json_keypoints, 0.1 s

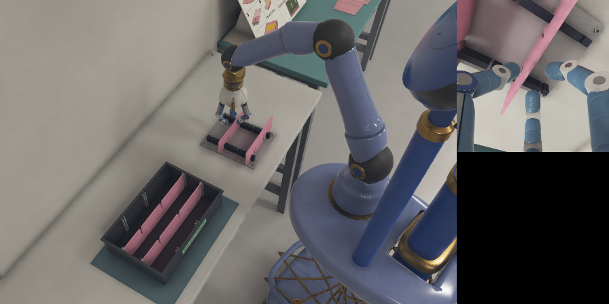R 518 36 96, 1 0 -100, 97 24 1, 32, tips 0 -24 146, 20 12 146, -21 12 146. Camera -152 764 1197, 42 -44 -79, -72 -69 0
{"arm": {"points": [517.1, 36.1, 215.7, 493.1, 30.4, 95.5, 543.2, 42.5, 95.9], "thumb": [0.0, -24.0, 146.4], "index": [20.4, 12.0, 146.5], "middle": [-20.5, 11.9, 146.4]}}

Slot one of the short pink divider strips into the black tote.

{"arm": {"points": [516.4, 38.5, 206.9, 492.4, 32.7, 86.6, 542.4, 44.9, 87.1], "index": [20.3, 11.8, 146.6], "middle": [-20.1, 11.7, 146.3]}}
